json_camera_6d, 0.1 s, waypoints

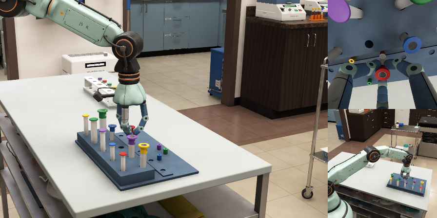R -96 66 1315, 1 95 30, 24 -30 92, 7, tips 0 -11 144, 10 6 144, -10 6 145. Base. Camera 540, 2 -95 -31
{"arm": {"position": [-0.096, 0.066, 1.315], "rotation": [-0.970, -0.066, 0.234, 0.243, -0.296, 0.924], "gripper": 0.007, "thumb": [0.000, -0.011, 0.144], "index": [0.010, 0.006, 0.144], "middle": [-0.010, 0.006, 0.145]}, "base": [0.000, 0.000, 0.000]}

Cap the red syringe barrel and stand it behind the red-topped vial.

{"arm": {"position": [-0.096, 0.066, 1.315], "rotation": [-0.970, -0.077, 0.230, 0.243, -0.293, 0.925], "gripper": 0.024, "thumb": [0.000, 0.012, 0.130], "index": [-0.019, -0.011, 0.121], "middle": [0.020, -0.011, 0.121]}, "base": [0.000, -0.001, 0.000]}
